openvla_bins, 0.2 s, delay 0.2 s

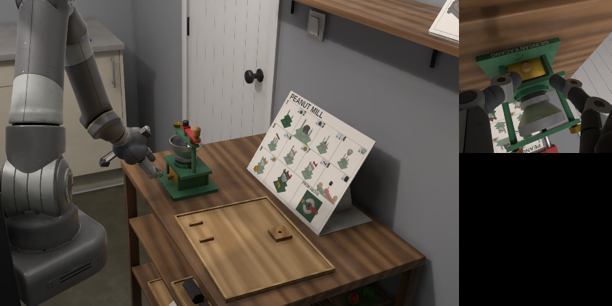R -230 34 1609, 39 43 81, -42 -70 58, 40, tips 0 -33 176, 30 125 157, 0 30 178, -30 125 157. Camera 855, 4 -89 -45

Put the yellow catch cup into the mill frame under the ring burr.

125 116 120 128 128 128 76 128 128 128 128 128 128 128 128 128 128 128 128
